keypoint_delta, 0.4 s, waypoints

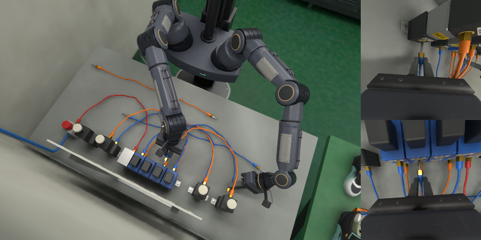R -47 961 202, -13 95 -27, -90 0 43, 13. L 226 1015 72, -74 67 -8, -66 -68 32, 13. Base. Camera 1060, 0 94 35, 100 0 0

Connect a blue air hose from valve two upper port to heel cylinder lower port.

R500500500489500505511500494 L496499491509509496492492504 B500500500
